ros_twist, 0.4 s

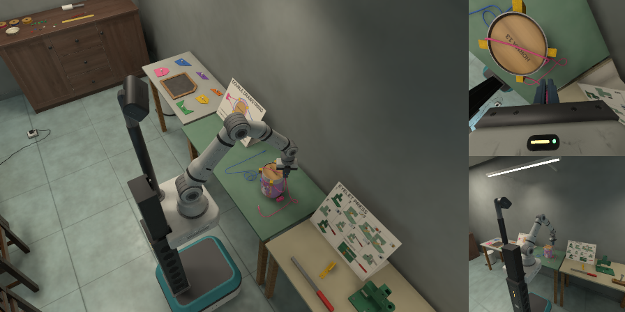R 580 -96 242, 1 0 -100, 84 -55 1, 3. Base. Camera -224 -936 1718, 33 57 -76, 86 -52 -2

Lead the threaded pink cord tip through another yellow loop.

twist: {linear: {x: -0.046, y: 0.114, z: -0.039}, angular: {x: -0.01, y: 0.00, z: 1.06}}
gripper: {position: 0.000}
cmd_vel: {linear: {x: 0.000, y: 0.000}, angular: {z: 0.000}}
